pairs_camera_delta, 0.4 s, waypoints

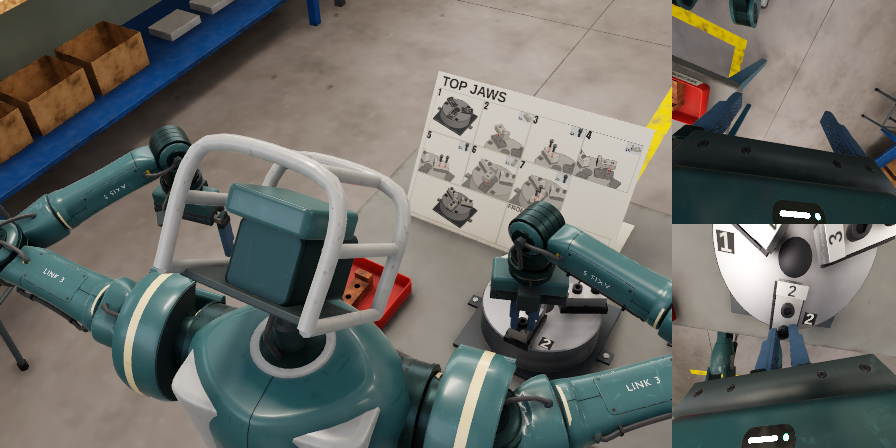R 299 155 1166, 8 71 69, 97 9 -21, 15. L -245 31 1316, 9 73 68, -92 -21 35, 110. Base. Camera 1054, -9 -72 -68

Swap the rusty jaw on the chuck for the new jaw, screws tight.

R: position x=+2 y=+0 z=+0 rotation rx=+2.6 ry=+23.0 rz=+21.7 grip=-15 | L: position x=+0 y=+0 z=+0 | base forward=+0 left=+0 turn_left=+0.0
